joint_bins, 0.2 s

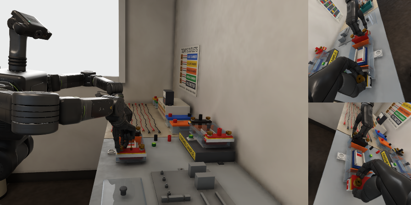R joints 103 52 -102 114 92 -45 -3, 450 -112 79, 0 0 -100, 44 90 0, 34, tips 14 22 125, 23 71 125, 7 70 125, -10 41 62, -22 39 57. L joints 100 56 -98 115 93 -48 -5, 450 136 79, 0 0 -100, -45 89 0, 15, tips 18 -33 123, 23 -63 124, 5 -62 124, -10 -40 60, -21 -39 54. Torso joints 220. Base. Camera 452 -1005 442, 14 97 -19, 99 -14 3

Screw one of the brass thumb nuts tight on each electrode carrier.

126 128 131 124 139 126 110 88 128 128 128 128 128 128 128 128 128 128 128 129 128 128 128 122 124 135 115 155 118 80 1 128 128 128 128 128 128 128 128 128 128 128 127 128 128 127 128 128 128 128
